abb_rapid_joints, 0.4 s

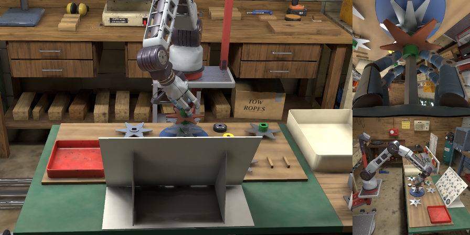R joints 15 40 89 25 79 124, 803 -36 142, -29 51 -81, -87 -50 -1, 36, tips 19 -27 146, 18 25 146, -18 26 146, -18 -25 146. Torso joints 422. Base. Camera 2215 -193 844, -88 7 -47, 7 100 3
MoveAbsJ [15.3,39.9,89.0,25.0,79.1,123.7], vmax, fine, tool0;
g_MoveTo 36.0;
Set_thumb [18.6,-27.1,146.0];
Set_index [18.4,24.9,145.8];
Set_middle [-18.4,25.7,145.6];
Set_ring [-18.4,-25.0,145.7];
Set_torso [421.8];
Set_base [0.0,0.0,0.0];

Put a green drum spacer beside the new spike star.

MoveAbsJ [15.3,40.0,89.1,25.1,78.9,123.7], vmax, fine, tool0;
g_MoveTo 31.2;
Set_thumb [18.6,-22.7,147.0];
Set_index [18.4,22.2,147.0];
Set_middle [-18.4,22.7,146.8];
Set_ring [-18.4,-22.4,146.9];
